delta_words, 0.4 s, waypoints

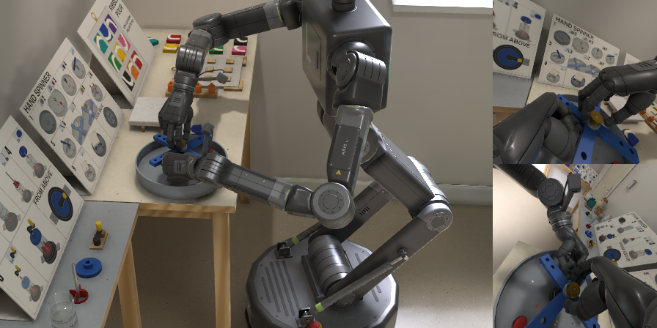R -174 1055 1621, 0 100 1, -37 1 -93, 35, tips 15 22 124, 24 72 126, 6 72 125, -10 42 65, -21 39 60. L -179 1088 1587, 0 50 86, 100 0 0, 0, tips 21 -44 80, 19 -39 120, 6 -44 74, -10 -41 66, -22 -39 60. Base. Camera 1162, 0 57 82, 100 0 0

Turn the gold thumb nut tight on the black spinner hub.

R right 0 ccw 8 open 1t500499500i500500500m500499500r500499501l500500500 L right 1 away 1t500500500i499497501m500500500r500501500l500500500 B500500500
